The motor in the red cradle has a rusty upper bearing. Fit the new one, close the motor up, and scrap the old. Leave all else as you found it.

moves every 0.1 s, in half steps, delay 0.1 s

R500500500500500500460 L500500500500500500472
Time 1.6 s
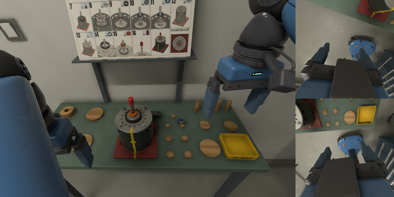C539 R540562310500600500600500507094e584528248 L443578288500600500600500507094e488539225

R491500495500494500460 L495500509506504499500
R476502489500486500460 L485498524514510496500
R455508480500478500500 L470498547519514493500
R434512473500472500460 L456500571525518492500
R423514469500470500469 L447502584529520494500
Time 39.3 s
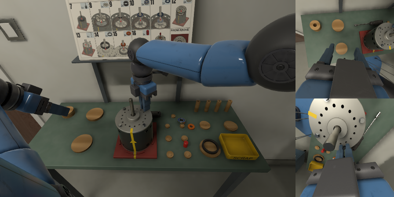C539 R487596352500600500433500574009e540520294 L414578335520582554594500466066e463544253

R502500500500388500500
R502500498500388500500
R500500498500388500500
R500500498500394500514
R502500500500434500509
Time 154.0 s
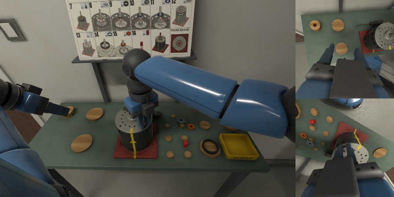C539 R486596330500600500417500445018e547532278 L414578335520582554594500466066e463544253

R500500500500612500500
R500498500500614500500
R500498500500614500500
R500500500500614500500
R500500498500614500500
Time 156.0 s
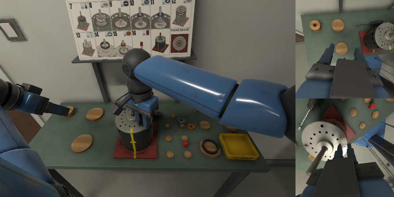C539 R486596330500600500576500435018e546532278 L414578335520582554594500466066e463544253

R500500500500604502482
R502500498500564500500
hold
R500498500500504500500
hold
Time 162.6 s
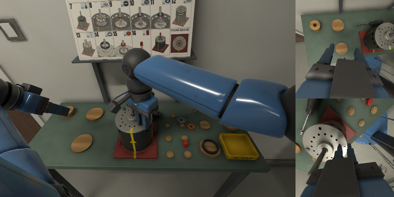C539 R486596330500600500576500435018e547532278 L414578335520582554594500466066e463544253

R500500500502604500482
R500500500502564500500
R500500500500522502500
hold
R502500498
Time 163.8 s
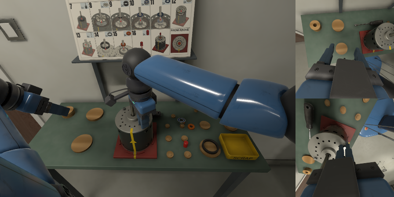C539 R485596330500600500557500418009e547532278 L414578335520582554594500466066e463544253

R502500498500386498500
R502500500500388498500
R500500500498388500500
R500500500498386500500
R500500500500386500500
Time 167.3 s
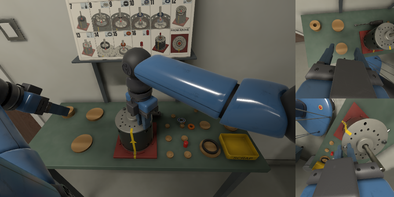C539 R486595330500600500430500571018e547532278 L414578335520582554594500466066e463544253

R500500498500614500500
R500500498500612500500
R500500500500612500500
R500500500500614500500
R500498500500614500500
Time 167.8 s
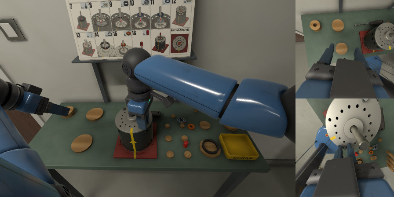C539 R486595330500600500541500591018e547532278 L414578335520582554594500466066e463544253

R502500500500612500500
R500500500500614500500
R500500500500614500500
R500498500502612500500
R500500500502612500500
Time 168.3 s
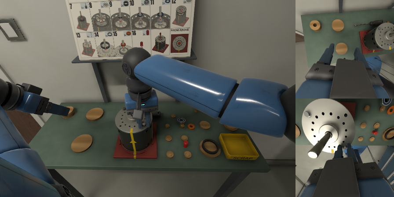C539 R486595330500600500600500506018e546532278 L414578335520582554594500466066e463544253

R500500498500612502500
R500498500500614502500
R502500500500614500500
R502500500500614500500
R500500500500606500482
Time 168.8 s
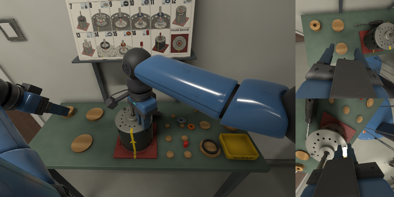C539 R486596330500600500551500414018e547532278 L414578335520582554594500466066e463544253

R500498500500564500500
R500498500500520500500
R500500500500504500500
hold
hold
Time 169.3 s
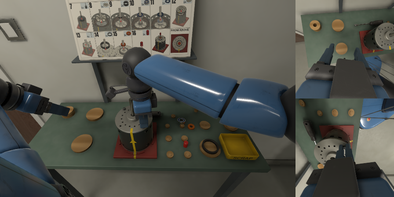C539 R486595330500600500513500401009e547532278 L414578335520582554594500466066e463544253

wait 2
R500500498500450500500
R500500498500402500500
R500500498500388500500
R500500498500388500500
R500500498498388500500
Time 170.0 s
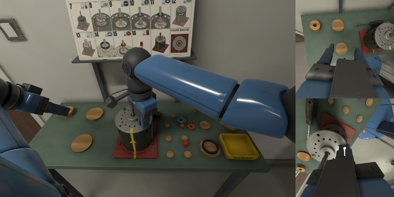C539 R486595330500600501566500425009e547532278 L414578335520582554594500466066e463544253

R500500498498386500500
R500500498500386500500
R500500498500386500500
R500500498500386500500
R500500498500388500500
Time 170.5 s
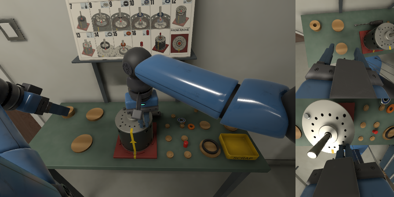C539 R486595330500600500597500524009e547532278 L414578335520582554594500466066e463544253

R500500498500386498500
R500500498500386498500
R500500498500388500500
R500500498500388500500
R500500498500386500500
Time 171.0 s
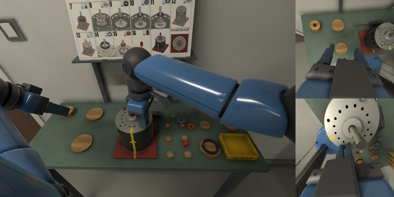C539 R486595330500600500524500597009e547532278 L414578335520582554594500466066e463544253

R500500498500386500500
R500500498500388500500
R500500498500386500500
R500500498500386500500
R500500498500386500500
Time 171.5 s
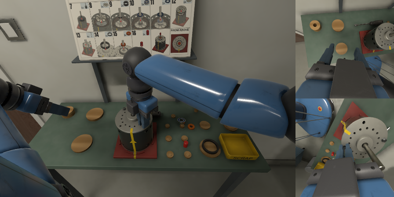C539 R486595330500600500425500566009e547532278 L414578335520582554594500466066e463544253

R500500498500388500500
R500500498500388498500
R500500498500386498500
R500500498500394500514
R500500498500436500509
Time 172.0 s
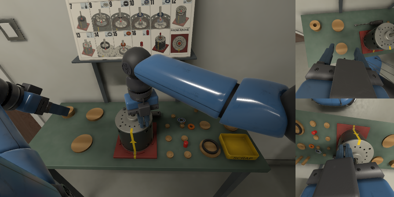C539 R486595330500600500407500464009e547532278 L414578335520582554594500466066e463544253

R500500498500478500500
hold
hold
hold
R500500500500508500500
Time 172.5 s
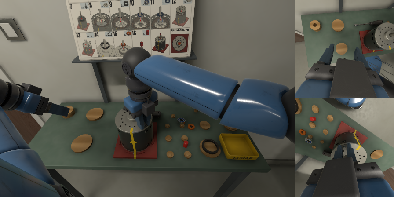C539 R485595330500600500421500438018e547532278 L414578335520582554594500466066e463544253

R500500500500548500500
R500500500500592500500
R502498500500610500500
R502498500500612500500
R500500500500614500500
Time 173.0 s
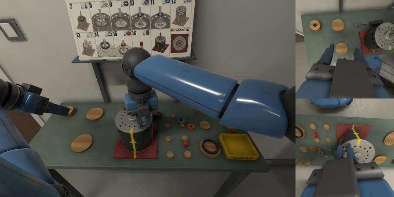C539 R486595330500600500400500492018e547532278 L414578335520582554594500466066e463544253

R500500500500614500500
R500500500500614500500
R500500500500612500500
R500500500500612500500
R500498498500614500500
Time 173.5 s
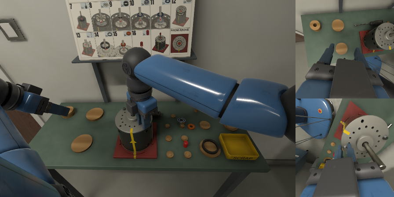C539 R486595330500600500447500585018e547532278 L414578335520582554594500466066e463544253

R500498498500614500500
R500500500500612500500
R500500500500612500500
R500500500500614500500
R500500500500614500500
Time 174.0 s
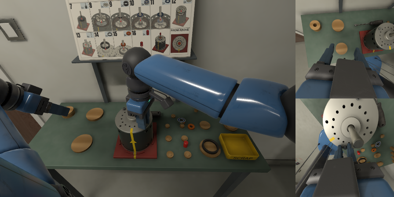C539 R486595330500600500550500586018e547532278 L414578335520582554594500466066e463544253

R500500500500612500500
R500498500500614500500
R502498500500614500500
R502500500502612500500
R500500500500612500500
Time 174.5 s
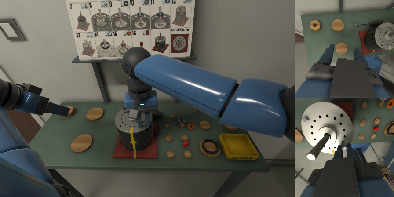C539 R486595330500600500600500495018e547532278 L414578335520582554594500466066e463544253

R500500498500614500500
R500500500500614500500
R500500500500612500500
R500498500500604500482
R500498500500564500500
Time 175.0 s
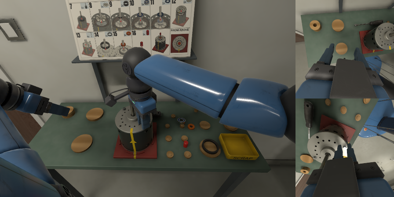C539 R486595330500600500551500414018e547532278 L414578335520582554594500466066e463544253

R500500500502522500500
hold
R500500498500500500500
hold
hold
R502500498500452500500
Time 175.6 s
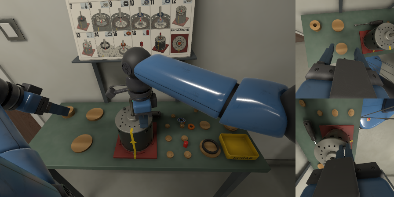C539 R486595330500600500514500401009e547532278 L414578335520582554594500466066e463544253

R502500498500402500500
R500500498498388500500
R500500498498388500500
R500500498500386500500
R500500498500386500500
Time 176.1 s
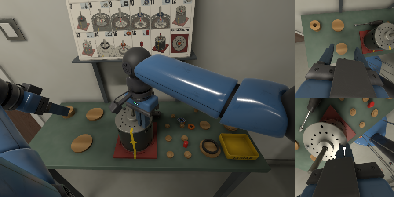C539 R486595330500600500587500450009e547532278 L414578335520582554594500466066e463544253

R500500498500388500500
R500500498500386500500
R500500498500386498500
R500500498500388498500
R500500498500388500500
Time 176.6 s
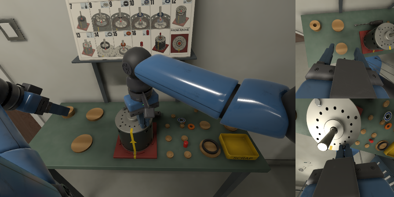C539 R486595330500600500584500554009e547532278 L414578335520582554594500466066e463544253

R500500498498386500500
R500500498500386500500
R500500498500386500500
R500500498500386498500
R500500498500388500500
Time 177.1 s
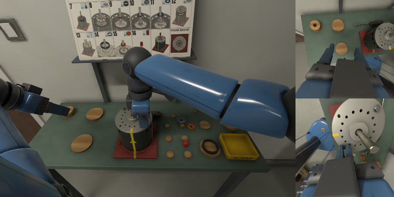C539 R486595330500600500491500600009e547532278 L414578335520582554594500466066e463544253

R500500498500388500500
R500500498500386500500
R500500498500386500500
R500500498500386498500
R500500498500386498500
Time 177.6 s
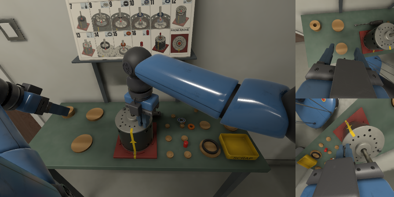C539 R486595330500600500412499548009e547532278 L414578335520582554594500466066e463544253

R500500498500386500500
R500500498498386500500
R500500498498396500515
R500500498500436500509
R500500498500478500500
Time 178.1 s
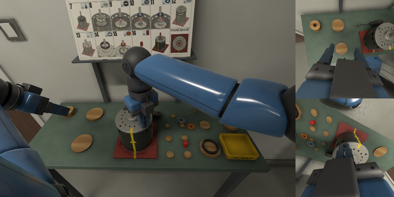C539 R486595330500600500419500442009e547532278 L414578335520582554594500466066e463544253

hold
R500498500500508500500
R500498500500548500500
R500500500500588500500
R500500500500606500500
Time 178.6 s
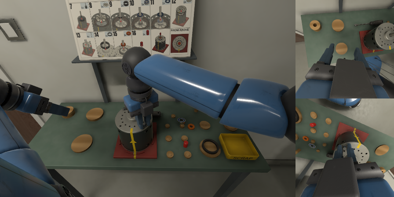C539 R486595330500600500408500460018e547532278 L414578335520582554594500466066e463544253

R500500500500608500500
R500498500500608500500
R502498500500608500500
R502500500500608500500
R500500500500610500500
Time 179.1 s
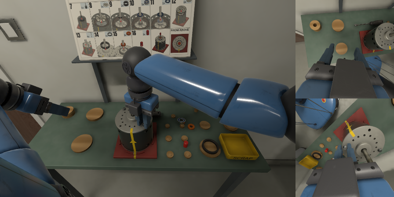C539 R486595330500600500419500559018e547532278 L414578335520582554594500466066e463544253

R500500500500610500500
R500500500500608500500
R500500500500608500500
R500498500500608500500
R500498498500608500500
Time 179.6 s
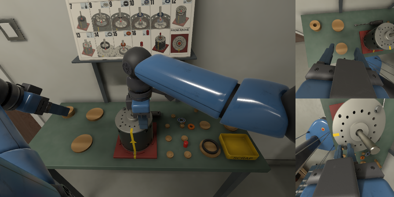C539 R486595330500600500511500599018e547532278 L414578335520582554594500466066e463544253

R500500498500608500500
R500500500500610500500
R500500500500610500500
R500500500500608500500
R500500500500608500500
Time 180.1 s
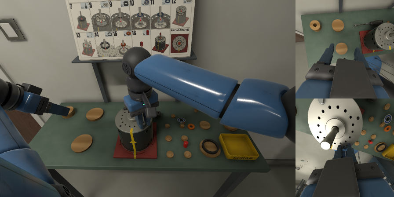C539 R486595330500600500591500540018e547532278 L414578335520582554594500466066e463544253

R500498500500610500500
R502498500500600500482
R502500500500562500500
hold
hold
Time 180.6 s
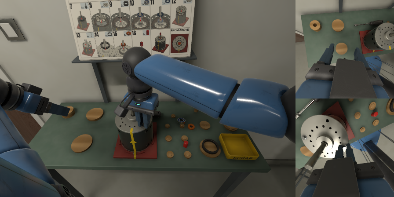C539 R486595330500600500593500463010e547532278 L414578335520582554594500466066e463544253

R500500500500500500500
hold
hold
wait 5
R502500500500454500500
R502500500500408500500
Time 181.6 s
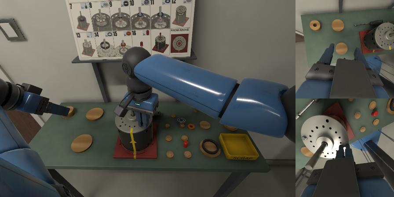C539 R486595330500600500594500467009e547532278 L414578335520582554594500466066e463544253

R500500500500394500500
R500500500500392500500
R500500500500392500500
R500500500500392500500
R500500500500392500500
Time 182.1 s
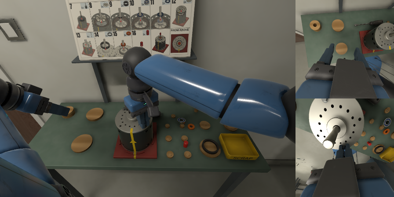C539 R486595330500600500577500564009e547532278 L414578335520582554594500466066e463544253

R500500500500396500500
R500496500500410500500
R500492500500430500500
R500492500500460500500
R500496500500486500500
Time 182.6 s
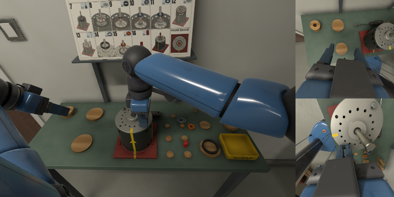C539 R486594330500600500506500600009e547532278 L414578335520582554594500466066e463544253

hold
hold
hold
R500492498e500492500 L500492500e500492500
R500484498e500484500 L500482500e500484500
R500482500e500482500 L500482500e500482500
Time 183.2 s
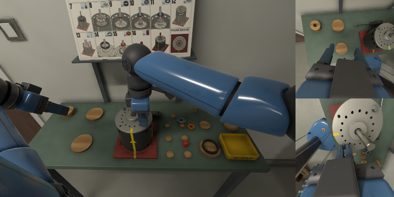C539 R486593330500600500503500600009e547532278 L414577335520582554594500466066e463543253

R502490500
hold
L500498500
L500498500
hold
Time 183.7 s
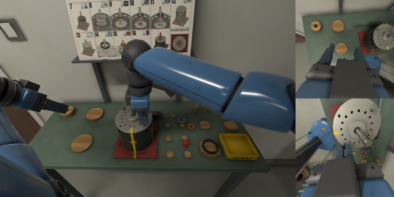C539 R486591330500600500503500600009e547530278 L414575335520582554594500466066e463541253

R500496500
R500480500
R500458500
R500440500
R500432498
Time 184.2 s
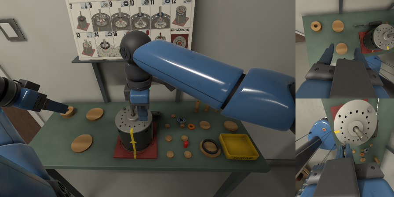C539 R486585330500600500503500600009e547530278 L414575335520582554594500466066e463541253

R500428498
R500428500
R500436500
R500452500
R500474500
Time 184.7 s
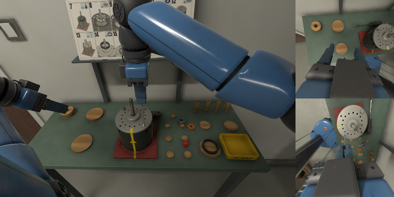C539 R486566330500600500503500600009e545528280 L414575335520582554594500466066e463541253

hold
hold
hold
hold
R514496510505512503500
R529492522509526509500
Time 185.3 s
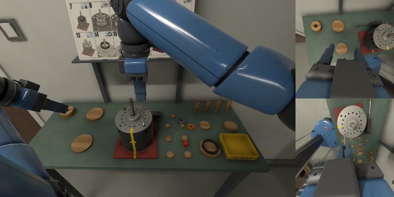C539 R486564330500600500503500600009e545528280 L414575335520582554594500466066e463541253

R555492533508536511500
R577494544505542507500
R590498550503544506500
R594502549503544504500
R594508547500544502500
